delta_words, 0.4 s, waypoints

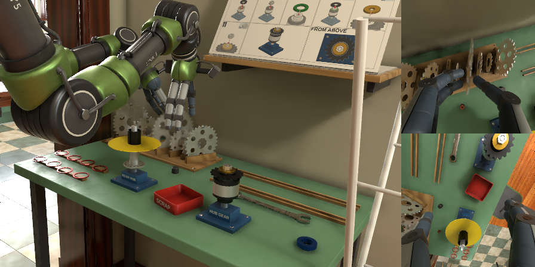R -30 235 936, 0 100 0, -27 0 -96, 126, tips 0 -75 146, 12 74 147, -12 74 147. L -101 290 1225, 40 89 24, 53 0 -85, 16, tips 0 17 145, 12 -16 146, -12 -15 146. Base. Camera 435, 1 28 96, 100 -5 0

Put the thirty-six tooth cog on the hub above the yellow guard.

R right 0i500500500m500500500 L right 2 down 6 away 2 tipaway 0 close 12t500495500i500508500m500506500 B500500500
